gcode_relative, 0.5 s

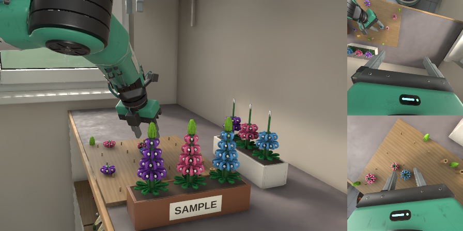R 602 -141 71, 37 34 -87, 69 -72 1, 48. L 626 62 431, 0 0 -100, 0 100 0, 110. Base. Camera 315 -996 358, 38 89 -25, 92 -39 2

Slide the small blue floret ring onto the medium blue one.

T1 G91 G1 X-1.6 Y1.4 Z-36.3 A-0.2 B-0.4 C-0.4 S48.1
